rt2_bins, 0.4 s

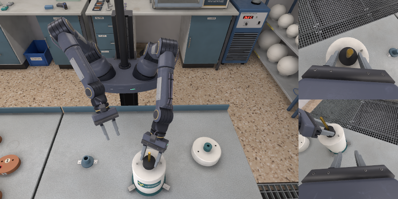R 616 -17 266, 60 32 -74, 47 -88 0, 40. L 715 151 202, 52 -28 -80, -48 -88 0, 61. Base. Camera 1136 127 1043, -69 3 -72, 3 100 1

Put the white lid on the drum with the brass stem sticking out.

0 128 128 128 128 128 128 163 126 129 130 128 128 128 77 128 128 128
